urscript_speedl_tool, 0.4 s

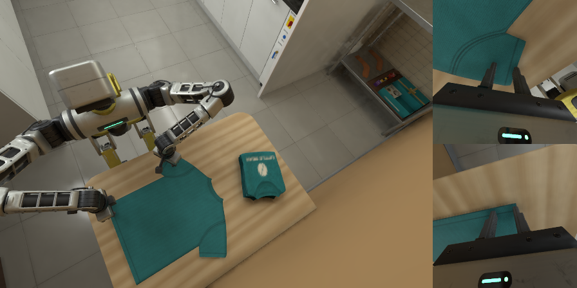R -321 950 111, 0 100 -1, -50 1 86, 35. L -102 948 324, 0 100 0, -88 0 47, 35. Base. Camera 1768, 11 91 41, 99 -12 0

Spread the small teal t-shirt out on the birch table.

speedl(in_tool([0.000, 0.000, 0.005, 0.00, 0.00, 0.00]), a=5) # right
rq_move(174) # right
speedl(in_tool([0.000, -0.001, 0.012, 0.00, 0.00, 0.00]), a=5) # left
rq_move(174) # left
set_base([0.000, 0.000, 0.000])
